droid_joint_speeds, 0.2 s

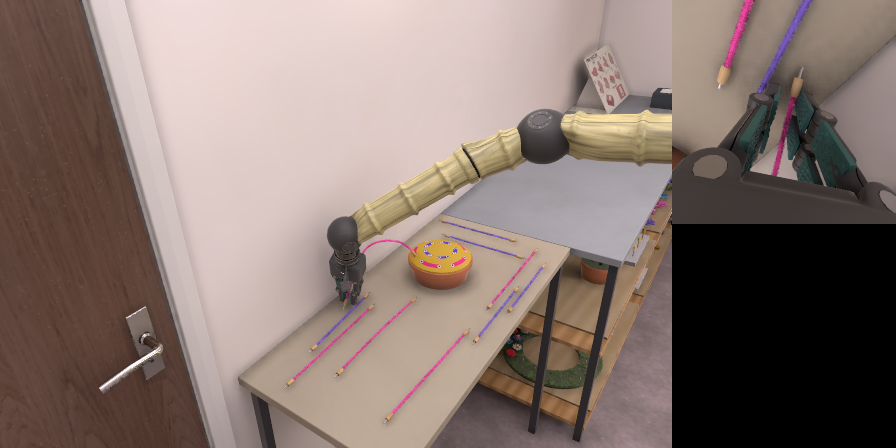R joints 87 2 56 49 91 66 -53, 980 -7 34, 20 -25 -95, 96 26 13, 19. Torso joints 743. Base. Camera 282 865 847, 56 -68 -48, -79 -61 -8

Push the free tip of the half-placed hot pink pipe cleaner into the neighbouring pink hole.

[-0.01, 0.01, 0.00, 0.01, -0.02, -0.06, 0.06, 0.83, 0.000, 0.000, 0.000, 0.00]
